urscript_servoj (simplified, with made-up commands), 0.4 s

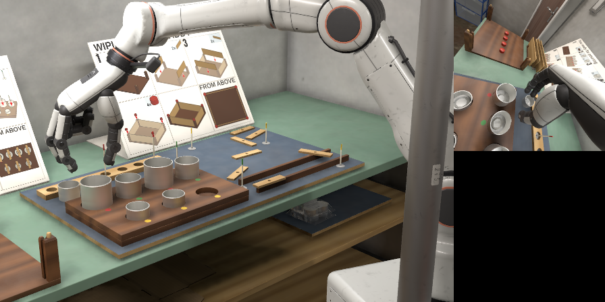R joints -45 28 72 12 64 -73, 475 571 907, 1 -1 -100, 2 100 -1, 53, tips 21 29 177, 34 104 178, 9 103 178, -14 57 94, -31 55 84. Torso joints 322. Base. Camera -908 773 1413, 89 -32 -34, -34 -94 -1
servoj([-0.7927, 0.4964, 1.2521, 0.2141, 1.1238, -1.2767])
rq_move(156)
set_thumb([0.021, 0.029, 0.177])
set_index([0.034, 0.104, 0.178])
set_middle([0.009, 0.103, 0.178])
set_ring([-0.014, 0.057, 0.094])
set_little([-0.031, 0.055, 0.084])
set_torso([0.322])
set_base([0.000, 0.000, 0.0000])

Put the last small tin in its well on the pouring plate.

servoj([-0.7612, 0.7007, 0.9507, 0.1913, 1.4466, -1.6437])
set_thumb([0.022, 0.029, 0.177])
set_index([0.034, 0.103, 0.178])
set_little([-0.030, 0.055, 0.084])
